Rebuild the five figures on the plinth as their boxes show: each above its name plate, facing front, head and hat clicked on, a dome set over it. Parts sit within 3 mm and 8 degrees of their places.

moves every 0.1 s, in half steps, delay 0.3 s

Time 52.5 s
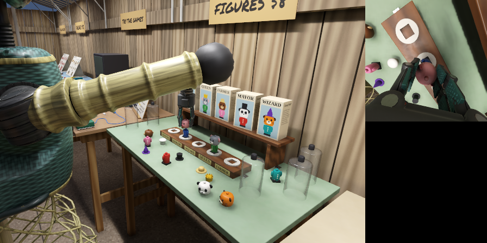C518 R506597537500600499598500480041e521514421

R500524500
hold
R500502500
R500494500
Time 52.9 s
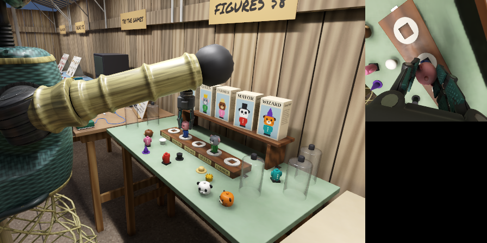C518 R506600537500600500598500480041e522515421

R500492500
hold
hold
hold
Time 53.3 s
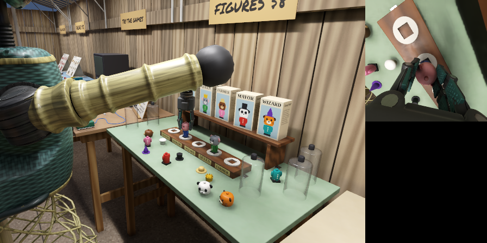C518 R506599537500600500598500480041e521515421

hold
R498502500
R500506500
hold
hold
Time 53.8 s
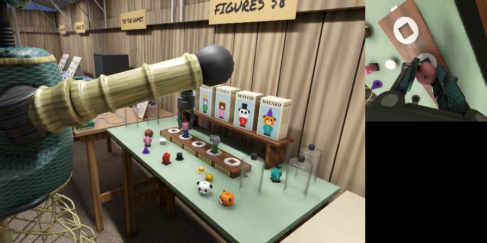C518 R506599537500600500598500480041e521514421

hold
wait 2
R498500500500500500529
hold
hold
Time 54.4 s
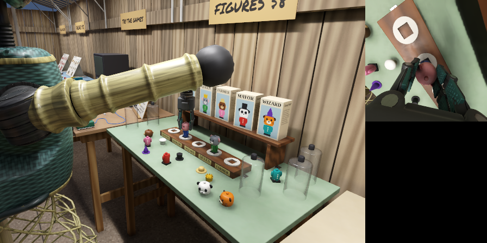C518 R506600537500600500598500480041e521515421

R500500500
R500494500
R500482500
R494462499500502500500
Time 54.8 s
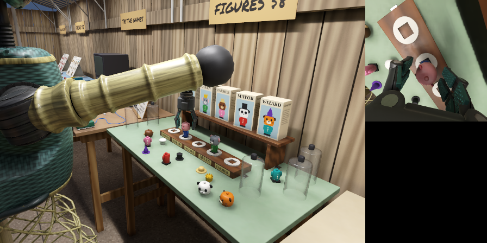C518 R506600537500600500598500480070e521515421

R486440498500506500500
R467440497500516500500
R440456493500528500500e490470500
R417486489498538502500
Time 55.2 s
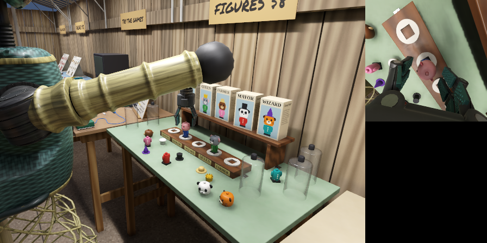C518 R505592537500600500598500478070e520510420

R409510488500542502500
R413536489500540500500
R426558491500534500500
R450572494500524502500
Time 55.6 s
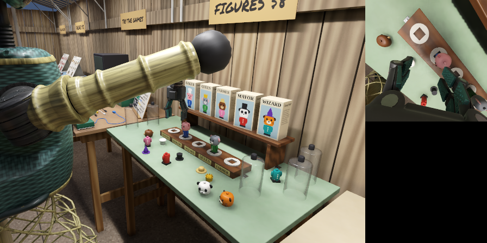C518 R486589534500600500587500450070e518504420

R479580497e509538521
R494570499e511540517
R500548500500500500500e506526511
R500522500
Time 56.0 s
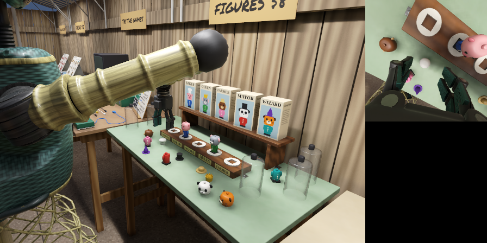C518 R477605533500600500578500438070e518507426

R500508500500500500500
hold
hold
R498498500
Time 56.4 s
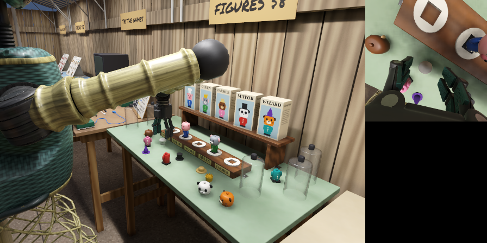C518 R477610533500600500578500438070e519511428

hold
hold
R500500500
hold
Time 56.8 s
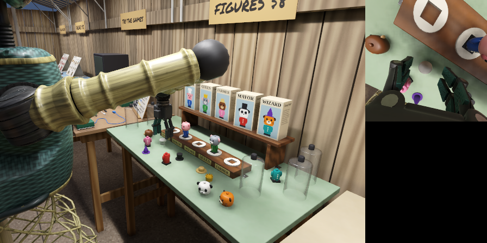C518 R477610533500600500578500438070e519511428

R498506500500500500489
R496516501
R496526501
R498534498
R498534498
R498526500
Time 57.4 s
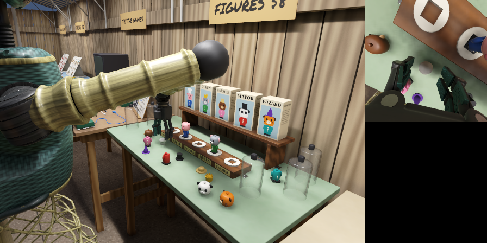C518 R477612533500600500578500438059e519513429

R500514502
R500504500
hold
R500500500
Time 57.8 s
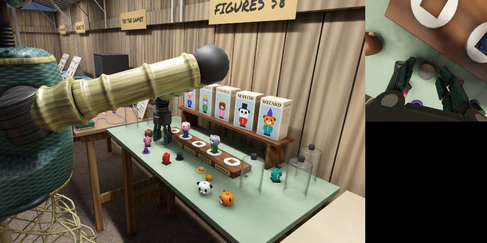C518 R477619533500600500578500438059e520515430

hold
hold
R500500500500500500466
hold
hold
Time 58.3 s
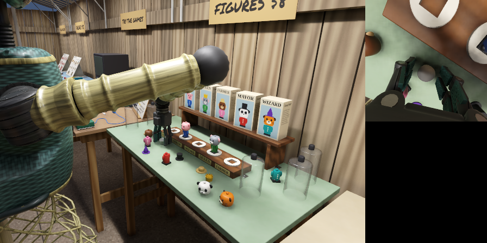C518 R477619533500600500578500438059e520516430

hold
R498498500
R498488500
R500474500
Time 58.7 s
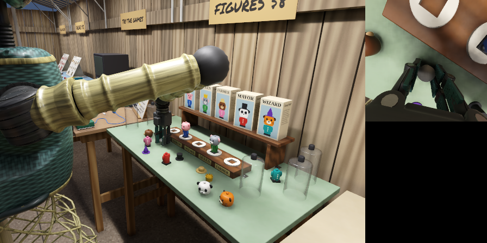C518 R477619533500600500578500438034e520516430

R500450500
R500428500e495468481
R502412502e493464479
R509406503
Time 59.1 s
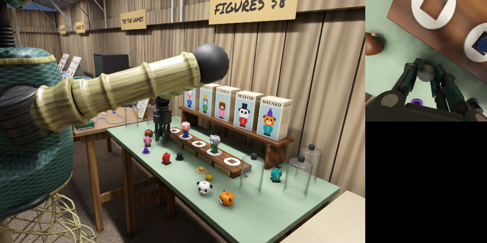C518 R477611533500600500578500438034e519512428

R519406503
R529408504
R545420505
R562432509
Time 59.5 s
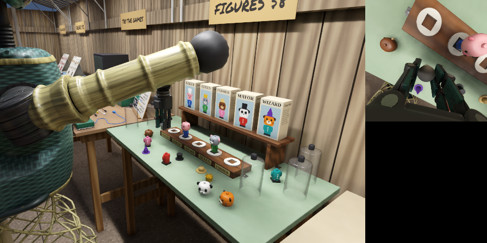C518 R480590533500600500578500438034e517503423

R577460512
R583488513e509518493
R576518510e512528498
R564538506
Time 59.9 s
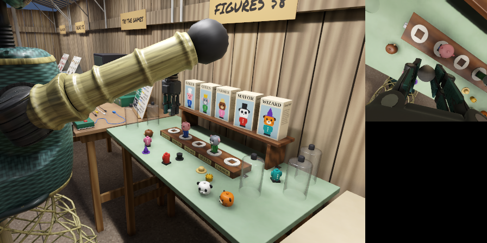C518 R492578535499600500578501438034e516499419

R539538504
R517528503
R504512501
R500504500
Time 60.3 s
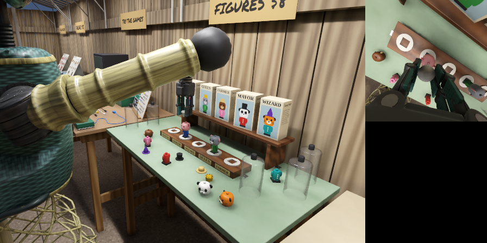C518 R506585537499600500578501438034e519505419

hold
hold
hold
R496510501
R496520501
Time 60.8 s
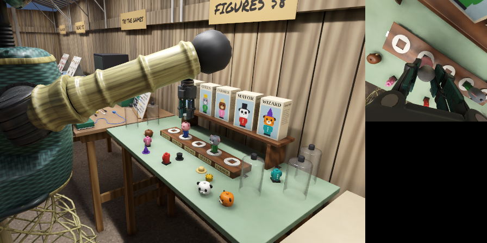C518 R506586537500600500578500438034e519505419

R498520502
R498516502
R498516500
R500516500
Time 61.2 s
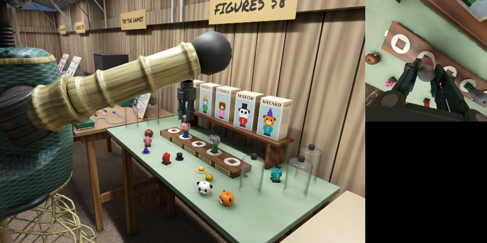C518 R506589537499600500578500438034e519507420

R500512500
R500512500
R500502500
R500494500
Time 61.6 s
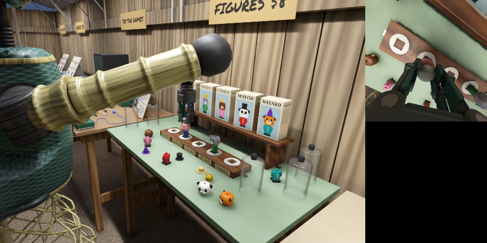C518 R506591537500600500578500438034e519507420

R500492500
hold
hold
hold
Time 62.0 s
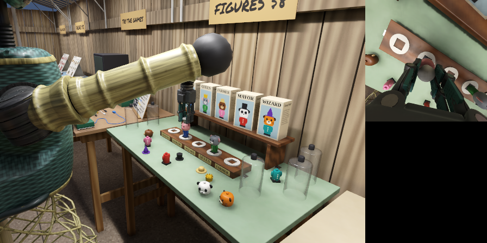C518 R506590537500600500578500438034e519507420

hold
R498502500
R500506500
R500506500
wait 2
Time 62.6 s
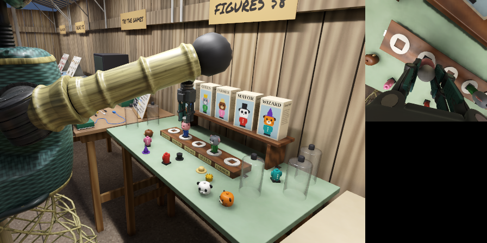C518 R506590537500600500578500438034e519507420

hold
hold
R500500500500500500523
hold
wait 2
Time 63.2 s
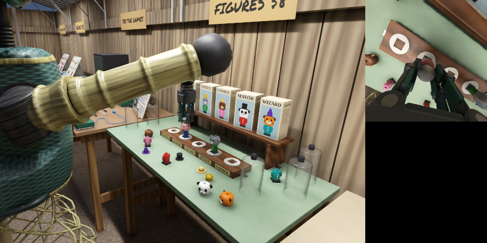C518 R506591537500600500578500438040e519507420

hold
hold
R498492500
R498478500
R497460492
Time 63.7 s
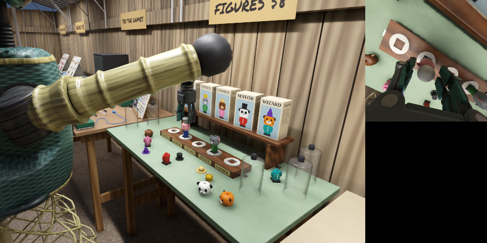C518 R506591537500600500578500438057e519507420

R490440477
R481446454e497476452
R471474430e502490433
R466510414
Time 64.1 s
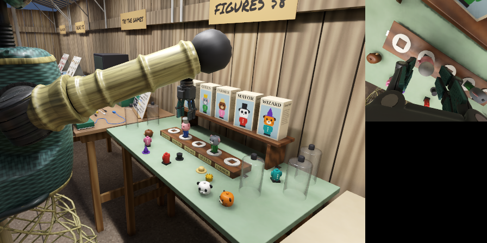C518 R505581533500600500578500438057e518503417

R466536408
R464548408
R464552408
R464552408
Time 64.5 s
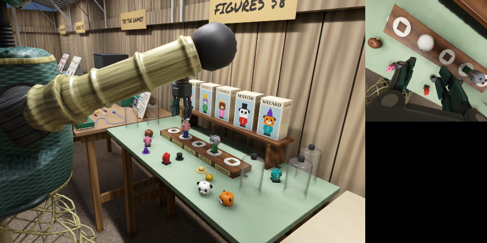C518 R497584514500600501578500438057e519502400

R464552408e501530425
R464550412
R467548416
R473538433
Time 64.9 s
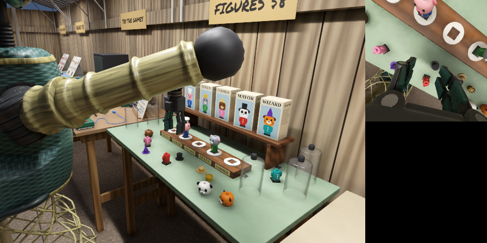C518 R489596494500600501578500438057e519507383

R483528458
R491518481
R495508495
hold
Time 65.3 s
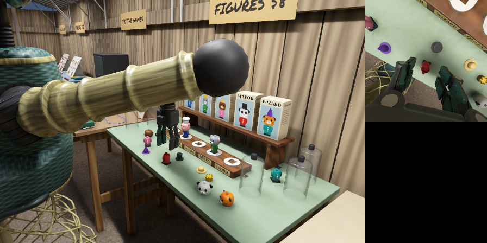C518 R485603482500600501578500438057e518512371

hold
hold
hold
R498514502500500500493
R498528502
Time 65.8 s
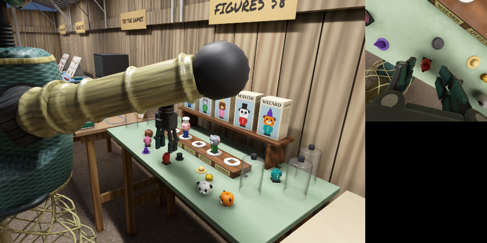C518 R484604481500600500578500438057e518512371

R498540500498500500500
R498546500e510528515
R498540500
R500528500
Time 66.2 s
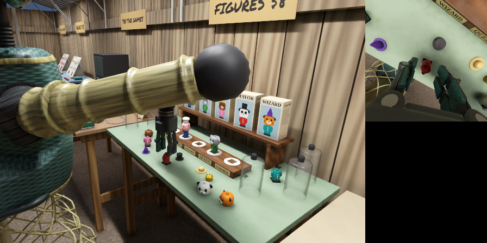C518 R484609481499600499578500438050e519514373

R498512500
hold
hold
R500500500
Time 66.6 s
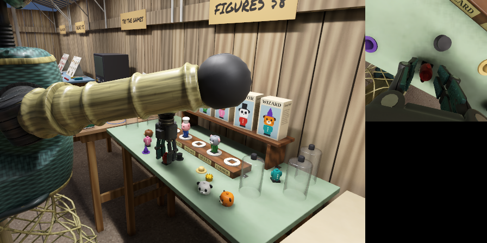C518 R484616481499600499578500438050e521518374

hold
hold
R500500500500500500466
hold
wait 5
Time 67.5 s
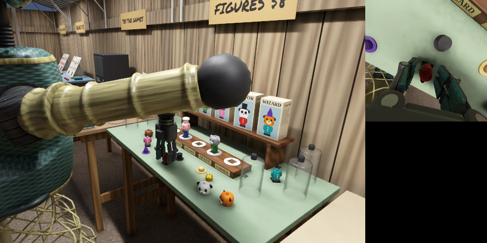C518 R484616481499600499578500438050e521518374

hold
R498492502
R498480502
R493464509500494500500
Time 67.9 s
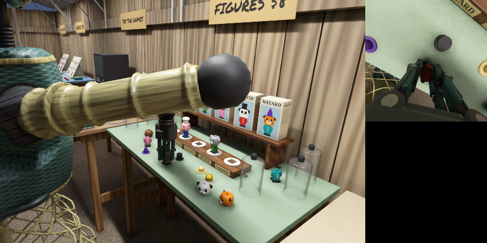C518 R484616481499600499578500438026e521518374

R484446525500486500500
R475438546500476500500
R472442565500466500500
R474460581500458500500e507480584
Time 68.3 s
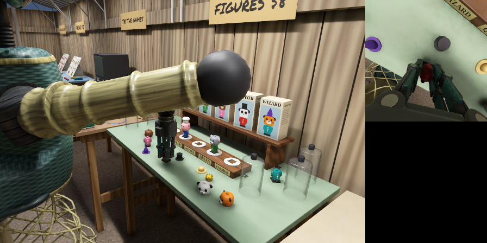C518 R482608484499600500581500442026e520514376

R482482594500454500500e509496600
R491496601500452500500e508502602
R500498603500450500500e505508598
R508496602502448500500e502510589
